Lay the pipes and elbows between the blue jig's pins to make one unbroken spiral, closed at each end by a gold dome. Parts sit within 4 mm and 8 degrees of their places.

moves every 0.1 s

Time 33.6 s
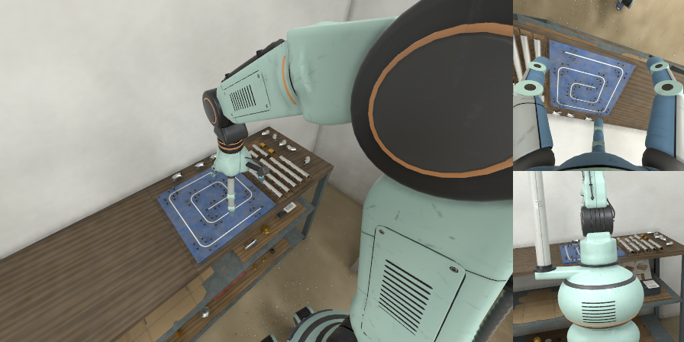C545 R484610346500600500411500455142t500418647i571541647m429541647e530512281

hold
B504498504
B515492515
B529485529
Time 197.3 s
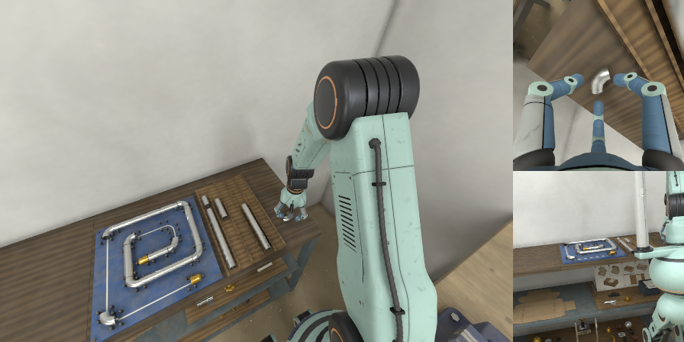C545 R532669363500600500429500570051t500467647i529517647m471517647e533532320

R500514500500499500500
R500514500
R500512499
R500509499
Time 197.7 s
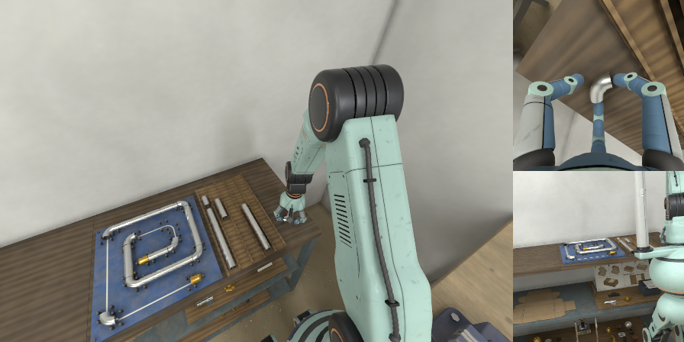C545 R532675363500600500428500570051t500467647i529517647m471517647e533536323

R500505500
R500503500
hold
hold
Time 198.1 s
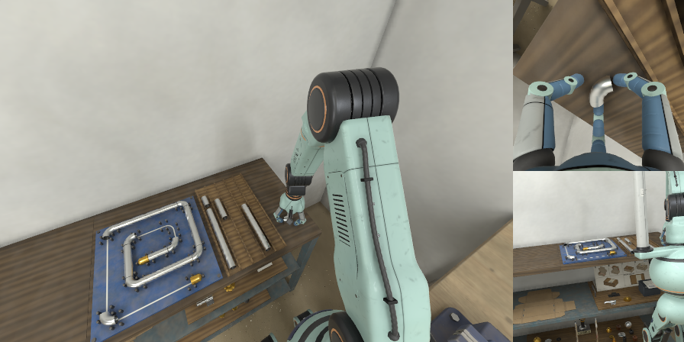C545 R532677363500600500428500570051t500467647i529517647m471517647e533537324

Rt500506500i494497500m506497500
Rt500512500i489494500m511494500
Rt500512500i489494500m511494500
Rt500513500i489494500m511493500
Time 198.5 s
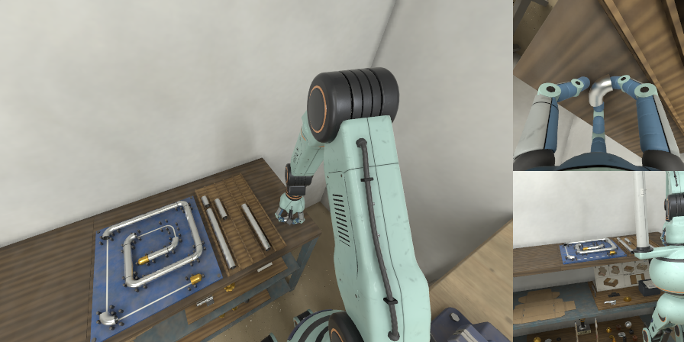C545 R532677363500600500428500570030t500478647i521512647m479512647e533537324

Rt500501499i497498498m503498498
R500501500t500502498i494497496m506497496
Ri493497495m507496495
Rt500503498i493497496
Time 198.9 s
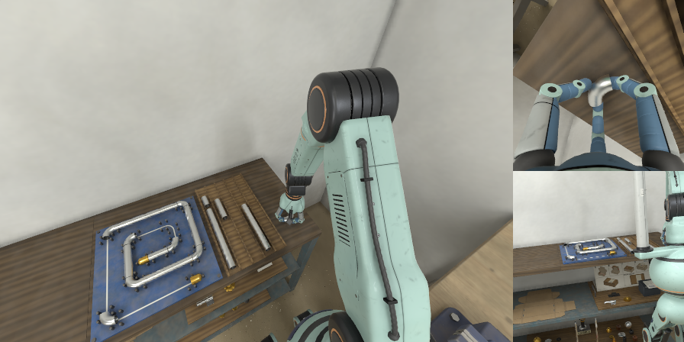C545 R532677363500600500428500570027t500480645i520510646m480510646e533537324

Rt500504498i492496496m508496496
Ri491496496m509496496
hold
R500499500m509496496
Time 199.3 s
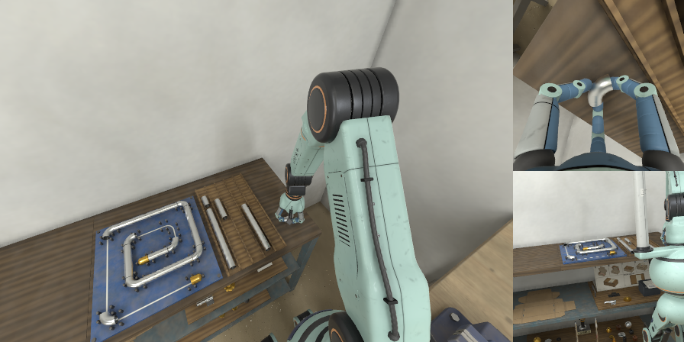C545 R532677363500600500428500570026t500481645i519510646m481510646e533537324

R500495500t500504498i491496496
R500489500m510496496
R498482500500498500500i490495496
R493478499500496500500
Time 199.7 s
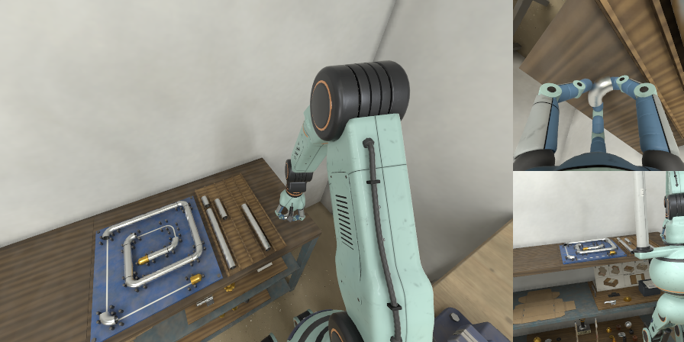C545 R531671363500600500427500568026t500481645i519510646m481510646e533534321

R484476499500493500500
R475476498500488500500
R465483498499483501500
R457491497499479501500
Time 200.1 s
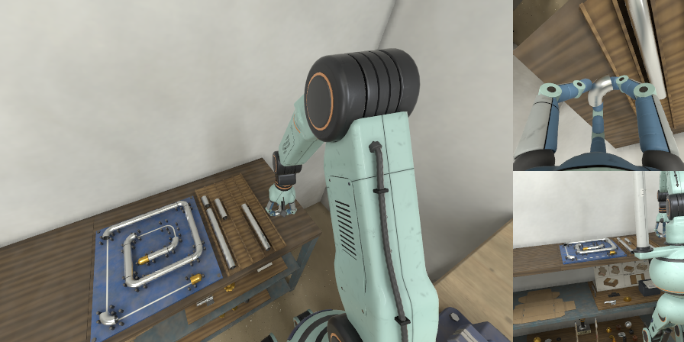C545 R519662362500600500415500552025t500481645i519510646m481510646e529528315

R452497497499476501500
R449499497499475501500
R449500496499475501500
R450500496499475501500
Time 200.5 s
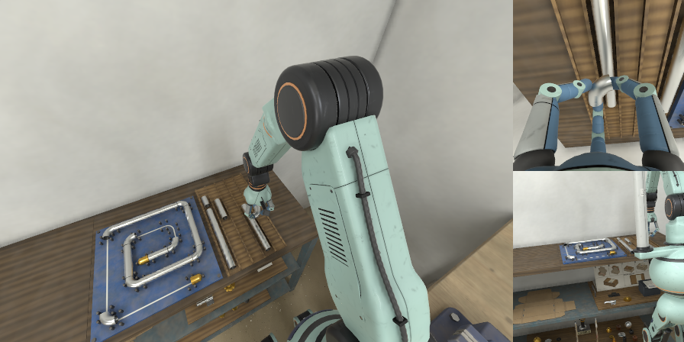C545 R497662360500600498401500517025t500481645i519510646m481510646e520530313

R449500497499475501500
R448501497499475502500
R450500496499475502500
R451500496500475502500
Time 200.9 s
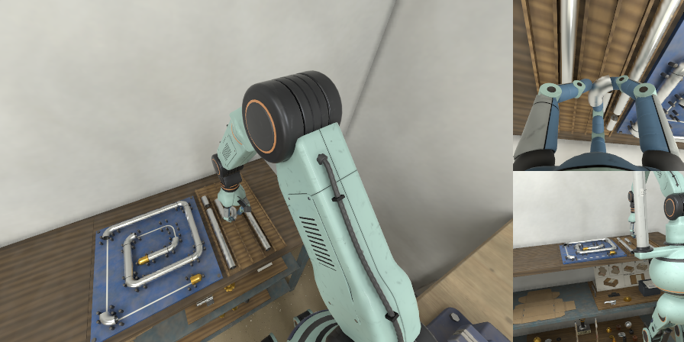C545 R474662359499600497402498478025t500481645i519510646m481510646e509535313

R449500496500475502500
R450500497499476502500
R449500496499475502500
R449501496500475502500
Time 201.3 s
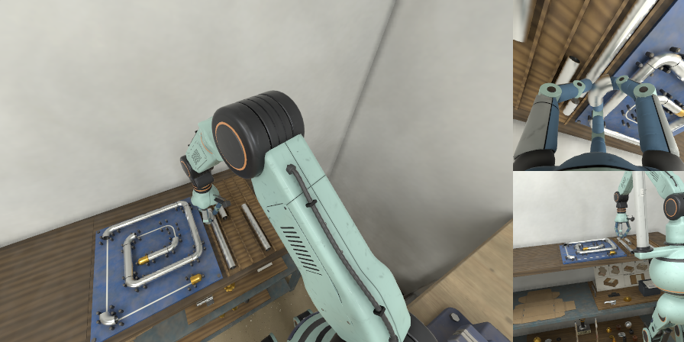C545 R452662357499600495418496444025t500481645i519510646m481510646e499541313

R450502496500475502500
R450504497499475502500
R449505497499475502500
R451506497500476503500
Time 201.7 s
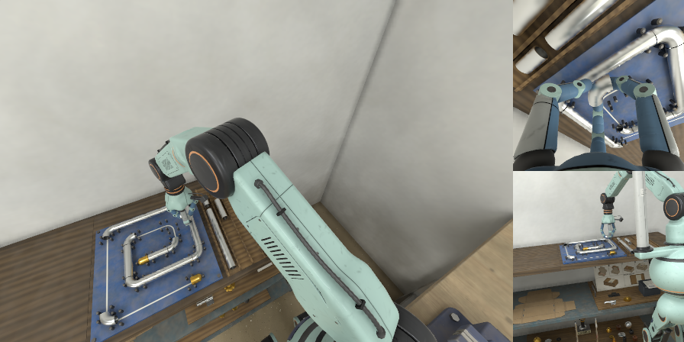C545 R430664356499600494445494417025t500481645i519510646m481510646e487552313

R455507497500478503500
R461507497500481502500
R472505498500486502500
R482503499500491501500
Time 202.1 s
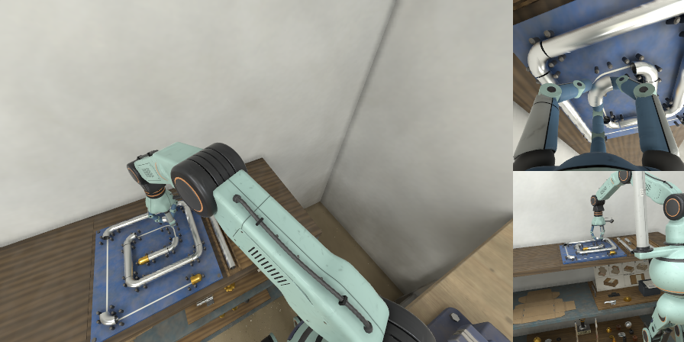C545 R415666355498600493468493406025t500481645i519510646m481510646e479564312

R491501499500496501500
hold
hold
hold
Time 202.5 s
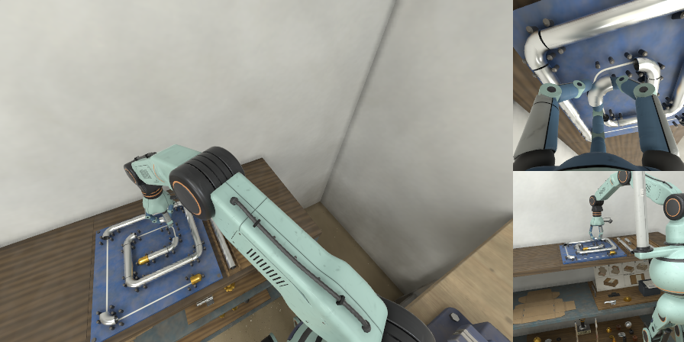C545 R413666354498600493470493405025t500481645i519510646m481510646e477566312

R500505501
R500510501500501499500
R500512501
R500512500
